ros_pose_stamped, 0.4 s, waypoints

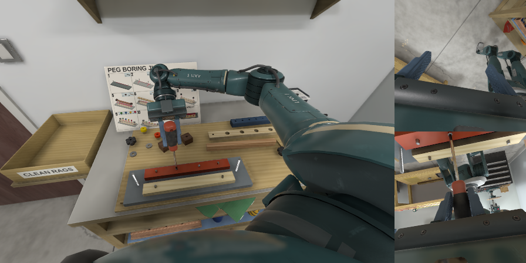R 393 -172 183, -73 31 -61, -38 -93 -1, 30. L 271 514 289, 0 0 -100, 0 -100 0, 110. Base. Head -36 42. Camera 97 -49 503, 60 -44 -67, -59 -81 0
right_pose: {position: {x: 0.3926, y: -0.1717, z: 0.1831}, orientation: {x: -0.882, y: 0.170, z: 0.430, w: 0.090}}
right_gripper: {position: 0.0301}
left_pose: {position: {x: 0.2708, y: 0.5137, z: 0.2887}, orientation: {x: 1.000, y: 0.000, z: 0.000, w: 0.000}}
left_gripper: {position: 0.1100}
base: {forward: 0.0000, left: 0.0000, turn_left: 0.000}
head: {pan: -0.626, tilt: 0.731}

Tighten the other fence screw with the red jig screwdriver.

right_pose: {position: {x: 0.3924, y: -0.1714, z: 0.1805}, orientation: {x: -0.856, y: 0.276, z: 0.415, w: 0.140}}
right_gripper: {position: 0.0004}
left_pose: {position: {x: 0.2711, y: 0.5136, z: 0.2888}, orientation: {x: 1.000, y: 0.000, z: 0.000, w: 0.000}}
base: {forward: -0.0006, left: -0.0003, turn_left: 0.000}
